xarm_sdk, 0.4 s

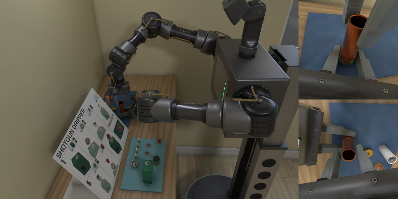R 602 -171 94, 0 0 -100, 98 22 0, 33. L 600 -171 28, 84 -28 -47, -31 -95 -1, 33. Base. Camera 363 850 854, 7 -81 -58, -100 -5 -4
right.set_servo_cartesian([602.5, -171.3, 94.4, -180.0, 0.1, 102.4])
right.set_gripper_position(259)
left.set_servo_cartesian([599.5, -170.8, 27.7, -179.4, -62.2, -18.8])
left.set_gripper_position(254)
base.move(0.0, 0.0, 0.0)

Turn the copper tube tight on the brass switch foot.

right.set_servo_cartesian([602.6, -171.3, 94.3, -179.9, 0.1, 102.5])
right.set_gripper_position(174)
left.set_servo_cartesian([599.6, -170.9, 27.5, -179.7, -62.2, -18.6])
left.set_gripper_position(224)
